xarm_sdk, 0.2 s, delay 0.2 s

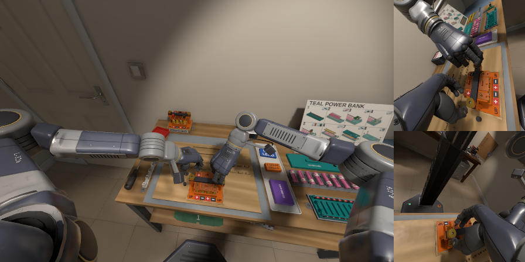R 376 -61 973, 0 0 -100, -80 59 0, 31, tips 15 23 124, 24 70 126, 6 70 126, -10 40 66, -22 39 60. L 389 66 971, -1 1 -100, -63 77 1, 31, tips 14 -24 124, 24 -70 125, 6 -70 125, -10 -41 66, -21 -39 60. Base. Camera 116 11 1464, 72 9 -69, 13 -99 0
right.set_servo_cartesian([376.4, -61.3, 972.7, -179.8, -0.2, -126.5])
right.set_gripper_position(277)
right.move_thumb(14.7, 23.4, 124.3)
right.move_index(24.1, 69.8, 125.5)
right.move_middle(6.4, 69.7, 125.7)
right.move_ring(-9.8, 39.9, 65.9)
right.move_little(-21.6, 39.2, 59.5)
left.set_servo_cartesian([389.1, 66.3, 970.7, 179.6, 0.0, -140.8])
left.set_gripper_position(275)
left.move_thumb(14.5, -23.9, 124.5)
left.move_index(23.7, -69.8, 125.4)
left.move_middle(6.1, -70.1, 125.1)
left.move_ring(-9.7, -40.7, 65.6)
left.move_little(-21.3, -39.4, 59.6)
base.move(0.0, 0.0, 0.0)

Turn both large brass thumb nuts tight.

right.set_servo_cartesian([376.4, -59.9, 971.8, -180.2, -0.3, -97.6])
right.move_thumb(15.4, 23.8, 125.0)
right.move_index(24.1, 69.9, 125.5)
right.move_middle(6.4, 69.8, 125.6)
right.move_ring(-9.8, 39.8, 65.8)
right.move_little(-21.5, 39.3, 59.6)
left.set_servo_cartesian([388.0, 66.7, 970.5, 180.0, -0.2, -110.9])
left.set_gripper_position(271)
left.move_thumb(14.6, -23.8, 124.5)
left.move_index(23.7, -69.9, 125.4)
left.move_middle(6.1, -70.2, 125.0)
left.move_ring(-9.7, -40.7, 65.0)
left.move_little(-21.0, -39.5, 58.9)
base.move(-0.1, -0.1, 0.0)
